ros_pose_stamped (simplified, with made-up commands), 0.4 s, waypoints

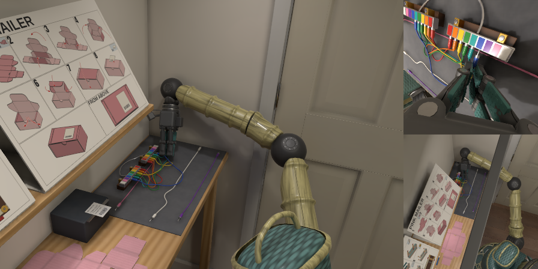R 781 -311 38, -33 37 -87, 41 -77 -48, 6. Base. Camera -118 454 763, 60 -64 -48, -70 -71 6
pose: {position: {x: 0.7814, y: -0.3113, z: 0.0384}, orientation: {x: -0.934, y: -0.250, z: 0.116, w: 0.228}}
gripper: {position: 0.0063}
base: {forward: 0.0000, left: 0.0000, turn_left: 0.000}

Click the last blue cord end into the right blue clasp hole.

pose: {position: {x: 0.7849, y: -0.3092, z: 0.0381}, orientation: {x: -0.934, y: -0.250, z: 0.114, w: 0.228}}
gripper: {position: 0.0000}
